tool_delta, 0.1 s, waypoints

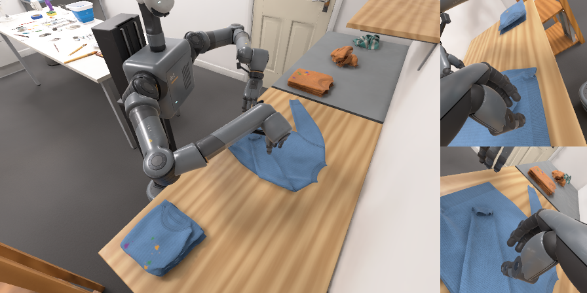R 184 628 578, 0 100 0, 41 0 91, 27, tips 17 25 124, 25 68 124, 6 69 125, -14 68 121. L 111 611 811, -1 100 1, 27 -1 96, 21, tips 17 -28 124, 25 -65 125, 6 -65 125, -14 -66 121. Camera 733, -2 73 68, 100 3 0

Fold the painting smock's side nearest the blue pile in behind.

R475474507500500504501t500500500i500499500m500500499r500500500 L509454510501500504500t500500500i500501500m500500499r500500500
